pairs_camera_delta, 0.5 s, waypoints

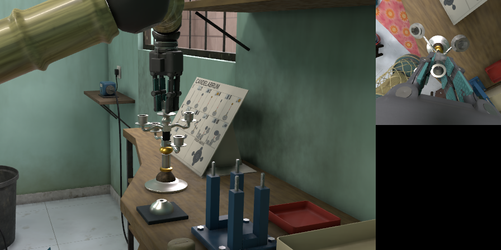R -59 -56 1283, -1 98 20, 84 11 -54, 25. Camera 1259, 1 -98 -20

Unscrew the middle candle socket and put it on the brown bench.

position x=-1 y=-1 z=+2 rotation rx=-0.2 ry=+27.0 rz=+5.5 grip=+11
